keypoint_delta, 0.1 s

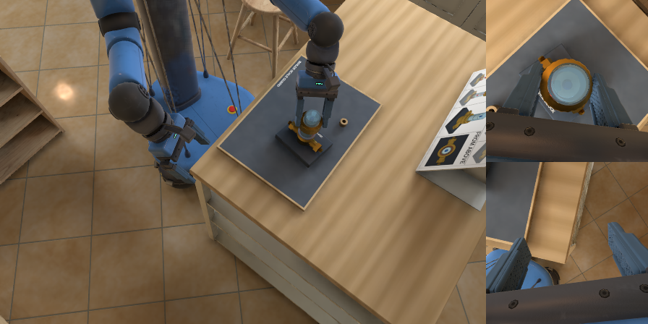R -92 805 358, 50 85 -15, -29 0 -96, 94. L 192 822 475, -3 83 -56, -100 0 5, 58. Base. Camera 956, 2 92 40, 100 -2 0

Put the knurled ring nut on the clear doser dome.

R501501499499500500499500500 L500528500506502501495502502 B500500500
